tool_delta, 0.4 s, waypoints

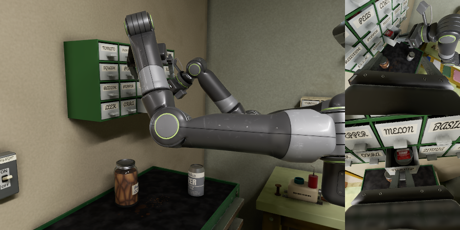R -50 120 1078, -66 65 37, 49 0 87, 14. L -62 12 910, 13 63 77, 99 -6 -11, 110. Camera 530, 0 16 99, 100 0 0

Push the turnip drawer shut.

R529499536500507500500 L499500500500500500500
